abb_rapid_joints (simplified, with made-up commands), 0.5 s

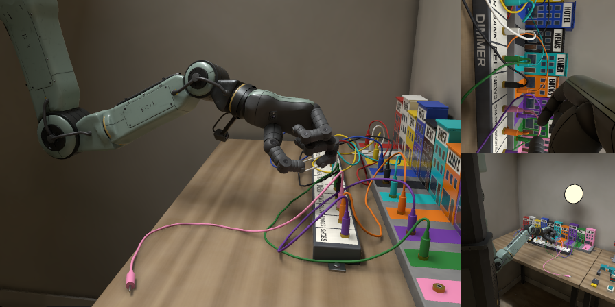R joints 45 6 111 -17 -50 -44, 459 -491 106, -12 -81 -57, 96 -25 15, 9, tips 22 37 128, 24 77 130, 7 52 89, -14 49 80. Torso joints 541. Base. Camera 12 -1022 330, 46 84 -28, 88 -48 -1
MoveAbsJ [45.1,6.1,110.7,-17.1,-50.4,-43.6], v10, fine, tool0;
g_MoveTo 8.6;
Set_thumb [22.3,36.7,128.4];
Set_index [23.5,76.5,130.4];
Set_middle [7.5,52.3,89.5];
Set_ring [-13.6,48.8,79.9];
Set_torso [541.0];
Set_base [0.0,0.0,0.0];

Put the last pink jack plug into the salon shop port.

MoveAbsJ [45.1,6.2,110.7,-17.2,-50.4,-43.5], v10, fine, tool0;
g_MoveTo 49.6;
Set_thumb [22.3,4.9,149.5];
Set_index [19.1,114.7,150.4];
Set_middle [7.4,52.4,89.7];
Set_ring [-13.6,48.5,79.2];
